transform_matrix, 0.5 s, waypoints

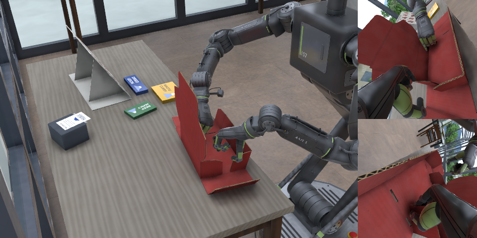R 524 -93 19, 49 1 -87, -9 100 -4, 0, tips 19 31 121, 21 45 124, 5 38 121, -12 47 122, -28 88 110. L 533 157 102, 37 3 -93, -42 90 -13, 29, tips 16 -17 107, 16 -77 107, 6 -44 74, -10 -40 66, -22 -39 60. Base. Camera 1036 1166 975, -28 -80 -54, -93 37 -7
right matrix: -0.867 -0.087 0.491 0.524 -0.095 0.995 0.008 -0.093 -0.489 -0.040 -0.871 0.019; gripper: 0.000; thumb: 0.019 0.031 0.121; index: 0.021 0.045 0.124; middle: 0.005 0.038 0.121; ring: -0.012 0.047 0.122; little: -0.028 0.088 0.110
left matrix: -0.828 -0.424 0.368 0.533 -0.444 0.895 0.034 0.157 -0.344 -0.135 -0.929 0.102; gripper: 0.029; thumb: 0.016 -0.017 0.107; index: 0.016 -0.077 0.107; middle: 0.006 -0.044 0.074; ring: -0.010 -0.040 0.066; little: -0.022 -0.039 0.060
base: 0.000 0.000 0.000

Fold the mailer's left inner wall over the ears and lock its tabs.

right matrix: -0.875 -0.097 0.475 0.521 -0.105 0.994 0.010 -0.093 -0.473 -0.041 -0.880 0.002; thumb: 0.019 0.056 0.112; index: 0.018 0.028 0.115; middle: 0.005 0.037 0.120; ring: -0.012 0.048 0.122; little: -0.028 0.089 0.110
left matrix: -0.607 -0.657 0.448 0.531 -0.751 0.659 -0.050 0.228 -0.262 -0.367 -0.893 0.127; gripper: 0.028; thumb: 0.016 -0.016 0.106; little: -0.021 -0.039 0.060
